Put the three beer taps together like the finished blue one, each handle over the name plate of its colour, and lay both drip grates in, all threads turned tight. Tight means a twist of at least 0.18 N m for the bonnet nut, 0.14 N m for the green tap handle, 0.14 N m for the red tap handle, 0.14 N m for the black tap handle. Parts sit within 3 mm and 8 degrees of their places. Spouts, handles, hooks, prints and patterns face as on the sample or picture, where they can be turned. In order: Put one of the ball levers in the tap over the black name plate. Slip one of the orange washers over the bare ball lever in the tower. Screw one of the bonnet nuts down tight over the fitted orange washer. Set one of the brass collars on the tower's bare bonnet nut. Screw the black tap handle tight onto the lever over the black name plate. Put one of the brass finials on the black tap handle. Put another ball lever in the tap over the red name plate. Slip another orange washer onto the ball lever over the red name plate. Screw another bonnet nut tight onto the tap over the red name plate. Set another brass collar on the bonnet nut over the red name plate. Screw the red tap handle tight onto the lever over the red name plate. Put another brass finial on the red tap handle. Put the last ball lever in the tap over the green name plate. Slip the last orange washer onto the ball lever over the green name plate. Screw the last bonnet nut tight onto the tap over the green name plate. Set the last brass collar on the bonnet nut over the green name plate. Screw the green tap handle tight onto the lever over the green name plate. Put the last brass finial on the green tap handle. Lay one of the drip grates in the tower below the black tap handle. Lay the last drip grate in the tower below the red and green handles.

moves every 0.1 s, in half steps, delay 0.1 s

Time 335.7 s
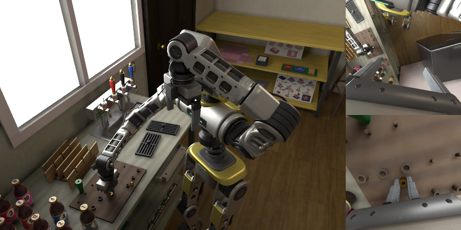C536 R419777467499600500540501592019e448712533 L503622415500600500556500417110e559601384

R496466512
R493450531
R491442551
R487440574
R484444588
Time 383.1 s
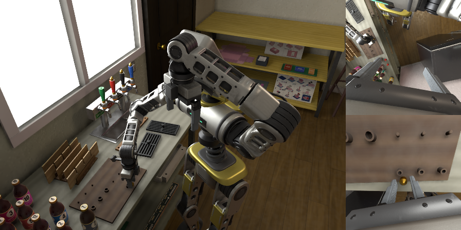C536 R444773480500600500520500598034e452708551 L503622415500600500556500417110e559601384

R500502500
hold
R500500500500500500466
hold
hold
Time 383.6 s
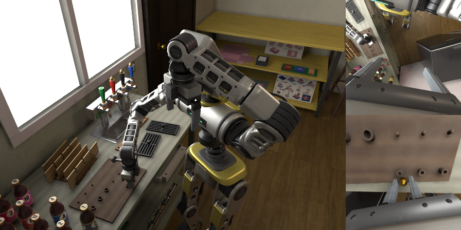C536 R444773480500600500520500598019e452709551 L503622415500600500556500417110e559601384

hold
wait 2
R499484503
R496464510
R487446527
R479436545
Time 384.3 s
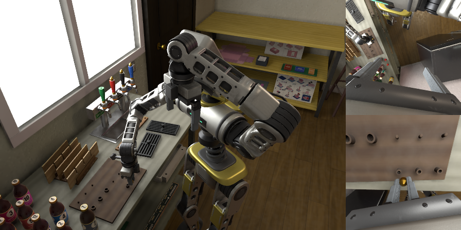C536 R443768481500600500520500598018e451707552 L503622415500600500556500417110e559601384

R474432563
R468432576
R464434582
R465436583
R465436583
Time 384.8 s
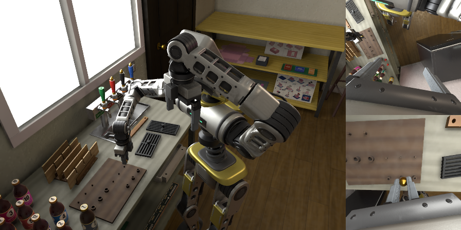C536 R434748503500600500520500598018e450682572 L503622415500600500556500417110e559601384

R464436582
R462436582
R463436584
R463434584e541380516
R463434584
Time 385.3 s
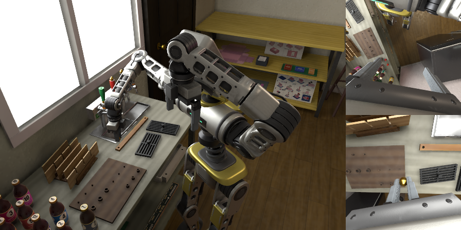C536 R424730525500600500520500598018e459647582 L503622415500600500556500417110e559601384

R463436584
R465436583502498499500
R465436583
R465436583
R463436584
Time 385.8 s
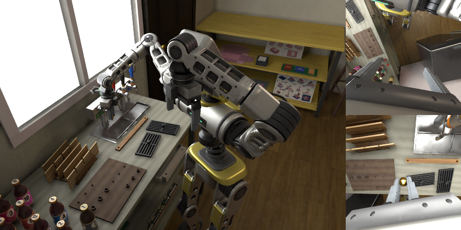C536 R415714546500600500519500598018e469632583 L503622415500600500556500417110e559601384

R463436584
R465436583
R465436583
R464436582
R463440580
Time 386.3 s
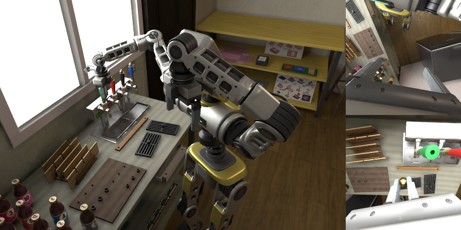C536 R405696569500600500519500598018e474628584 L503622415500600500556500417110e559601384

R467448574
R471460566
R478482552
R483504537
R490520519
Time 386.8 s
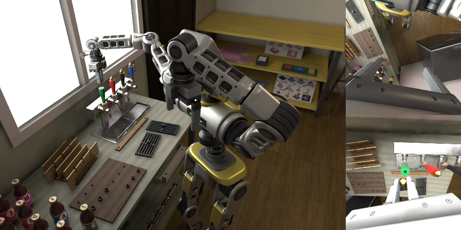C536 R397686586500600500519500598018e470631583 L503622415500600500556500417110e559601384

R496524506
R500516500
hold
hold
hold
R499504498
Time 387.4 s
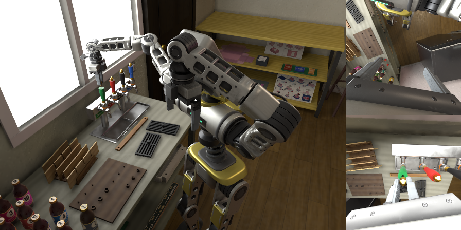C536 R396690588500600500519500598018e468633583 L503622415500600500556500417110e559601384

R499510498
R499514498
R500512500
R500512500
R500512500
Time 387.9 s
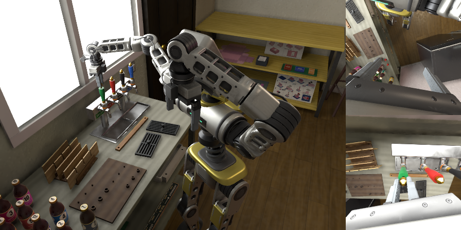C536 R396693587500600500519500598018e468633583 L503622415500600500556500417110e559601384

R500512500
R500516500
R500520500
R500524500
R500526500
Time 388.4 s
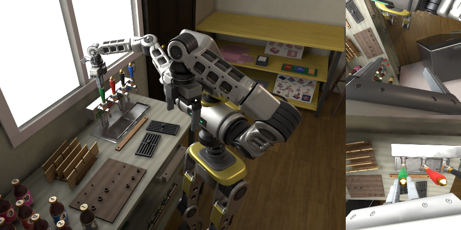C536 R396696587500600500519500598018e468634583 L503622414500600500556500417110e559601384

R500524500
R500522500
hold
R500524500
hold
R500524500499498498500
hold
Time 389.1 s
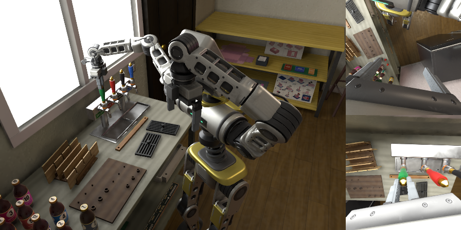C536 R396697587499600500519500598018e468634584 L503622414500600500556500417110e559601383

hold
R500516500
R500508500
R500502500
R500496500e501506502
R502492499
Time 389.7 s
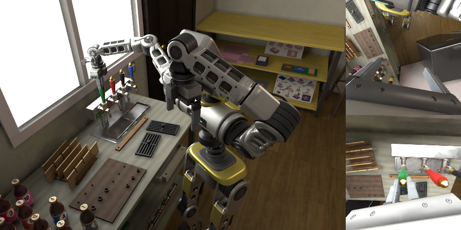C536 R396697587499600500519500598018e468634584 L503622415500600500556500417110e559601384

R502492499
R500494500
hold
hold
R500498500
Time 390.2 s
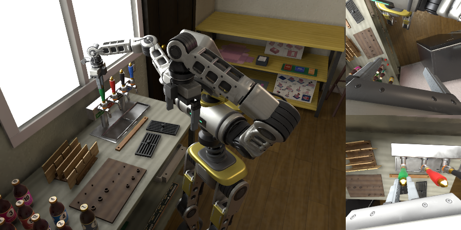C536 R396696587500600500518500598018e468635584 L503622415500600500556500417110e559601384

R500502500500500500516
hold
R502504499
hold
R500500500
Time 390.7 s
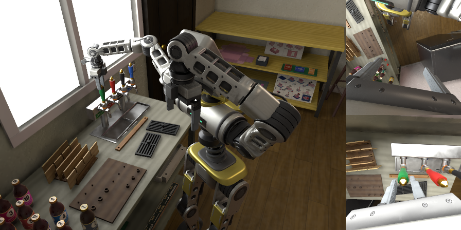C536 R396697587500600500518500598034e468635584 L503622415500600500556500417110e559601384

R500488500
R500476500
R500466500
R500460500
R500466500
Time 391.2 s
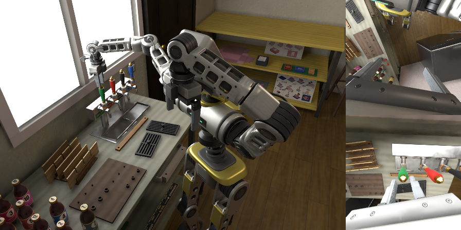C536 R396690587500600500518500598034e468633583 L503622415500600500556500417110e559601384

R500478500
R500490500
hold
hold
R509496490500502500500
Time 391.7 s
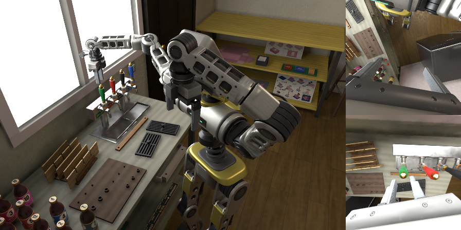C536 R396687587500600500518500598034e468632583 L503622415500600500556500417110e559601384

R518492475498506496500
R526494457499510492500
R531502438497516486500
R531518418494522481500
R531534407491526478500
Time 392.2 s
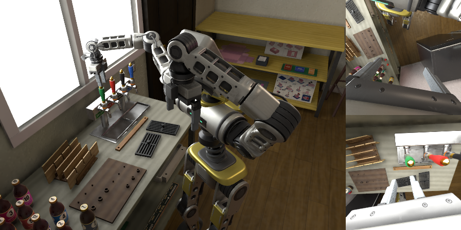C536 R403687574510599497530500595034e470629582 L503622415500600500556500417110e559601384

R529550406490528476500
R527560411489530479506
R524566417488530481500
R527572424488530481500
R529580432488530481500
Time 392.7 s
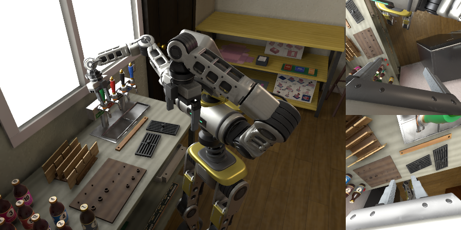C536 R410702552525595484553500585040e465633581 L503622415500600500556500417110e559601384

R532584440487530484500
R537586453485530484500
R543586467486530486500
R551588481487530488500
R555584497485530491500
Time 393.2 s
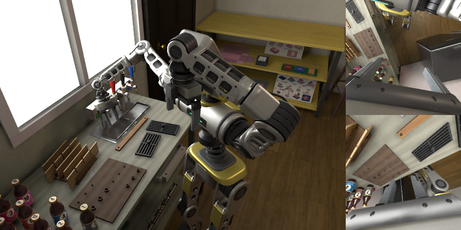C536 R421725539532588464575500566040e461641582 L503622415500600500556500417110e559601384

R561578516485530491500
R564572530486530493500
R566564540486530493500
R566556551486530493500
R567548559487530495500
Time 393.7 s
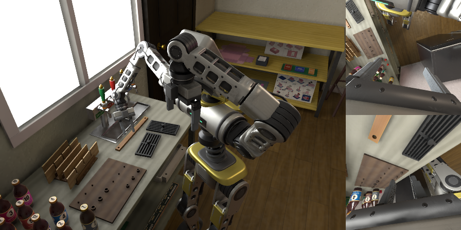C536 R438745545525579444591501542040e463642584 L503622415500600500556500417110e559601384

R566542562488530496500
R566538566488530496500
R564534571488530496500
R564528573490530497500
R565524575490530497500
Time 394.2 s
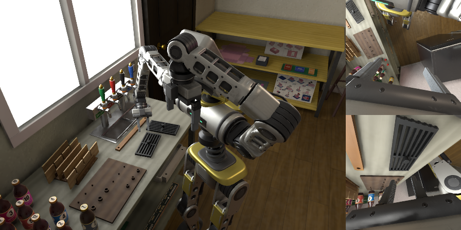C536 R457756565508570429599500511040e465649586 L503622415500600500556500417110e559601384

R562522578490530497500
R558520580491530499500
R552516576493530503500e479602480
R548512569494530502500e505600491
R549510567494530500500e530594501
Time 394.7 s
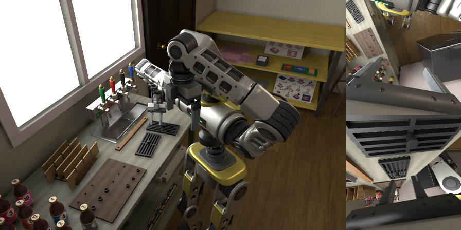C536 R470761583490564424599500488040e459666583 L503622415500600500556500417110e559601384

R540508557494528502500e543574504
R526506537498518501500e538544508
R516504524500510500500e526522507
R507502512500506500500
hold
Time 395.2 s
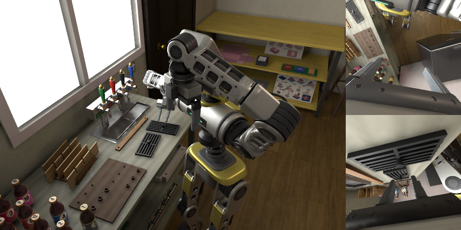C536 R479762595476562425596501471040e468683584 L503622415500600500556500417110e559601384

hold
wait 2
R500506500
R499514498497500499500
R499524498e518516501
R500530500
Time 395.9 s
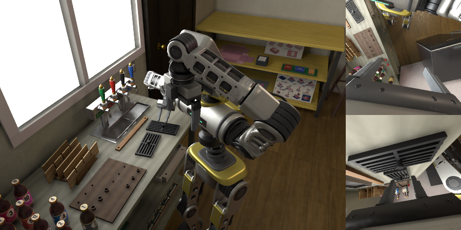C536 R478764595476562425595500470040e469685584 L503622415500600500556500417110e559601384

R501534502
R499536498
R500528500
R500518500
R500510500
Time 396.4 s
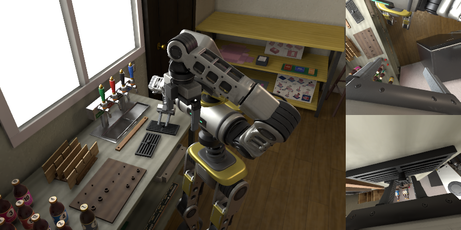C536 R478772595476561424595500470040e475691584 L503622415500600500556500417110e559601384

R500506500
hold
hold
R498500501500500500460
hold
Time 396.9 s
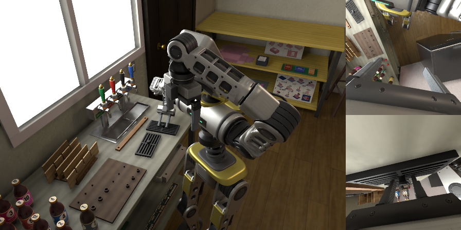C536 R478774595476561425595500470040e477693584 L503622415500600500556500417110e559601384

hold
hold
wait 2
R497486503500504500500
R490474508500508500500
R479470517500518500500
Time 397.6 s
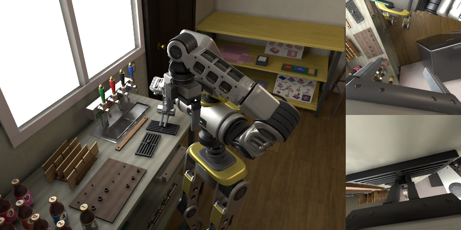C536 R478773595475561425595500469019e476692584 L503622415500600500556500417110e559601384

R470472523500528500500
R466478527500534500500
R463484530500536500500
R463488532500538500500
R460490534500538500500
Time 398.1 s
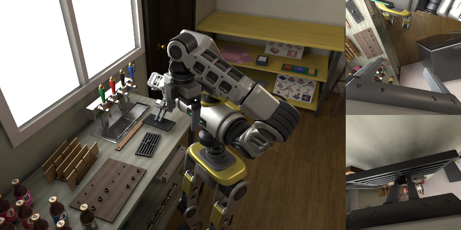C536 R470766601457561434584500445019e474686586 L503622415500600500556500417110e559601384

R460492534500536500500
R460494536500536500500
R460496536500536500500
R460496536500536500500
R462494535500538500500
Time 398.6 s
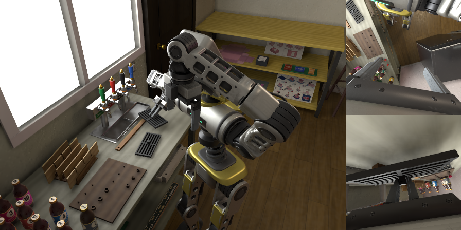C536 R459764611437562453560500420019e473683586 L503622415500600500556500417110e559601384

R463494537500538500500
R463496537500536500500
R465496536500536500500
R462494535500536500500
R463494537500536500500
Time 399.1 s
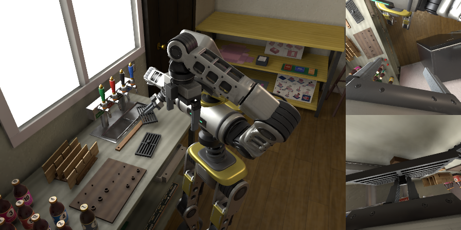C536 R448763622424561480525499403019e468677586 L503622415500600500556500417110e559601384

R465496536500536500500
R465498536500536500500
R465498536500536500500
R466496538500538500500
R468498537500538500500
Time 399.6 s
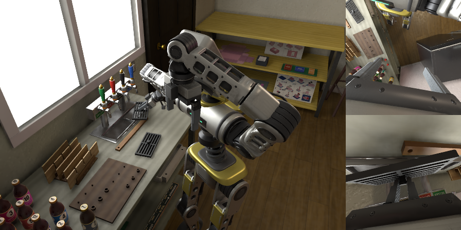C536 R439762631421561505494499400019e465673585 L503622415500600500556500417110e559601384

R469502534500536500500
R472506533500534500500
R473512530502532499500
R480516521502522499500
R490516513500510500500
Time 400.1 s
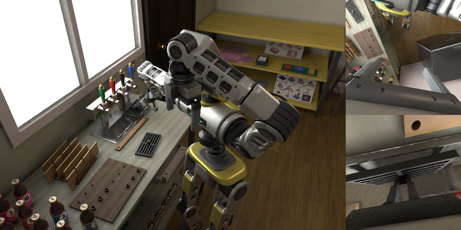C536 R430764640427561531461500408019e462670584 L503622415500600500556500417110e559601384

R498512505
R500504500
R499498498500500500500
hold
R500500500
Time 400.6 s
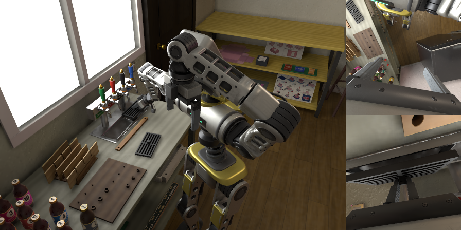C536 R429766642429561534456500410019e462672584 L503622415500600500556500417110e559601384

R501504502
R501508502
R500510500
R500512500
R500514500
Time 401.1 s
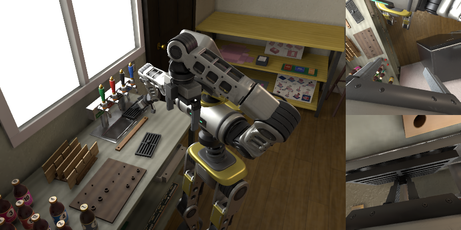C536 R429768642429561534457500410019e463674584 L503622415500600500556500417110e559601384

R500514500
R500514500
R500512500
R500508500e498512496
R500506500
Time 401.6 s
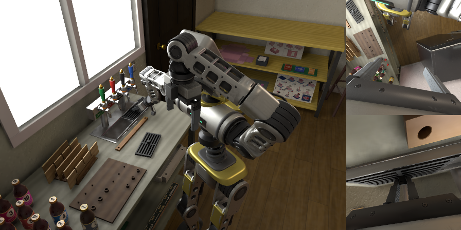C536 R429772642429561534457500410019e464677584 L503622415500600500556500417110e559601384

hold
hold
hold
R500502500500500500521
hold
hold
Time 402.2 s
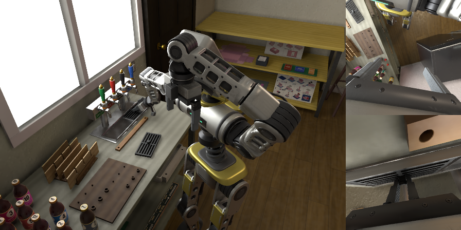C536 R429772642429561534457500410020e464678584 L503622415500600500556500417110e559601384

hold
R500490500
R499474498
R504460488
R511452468500496500500
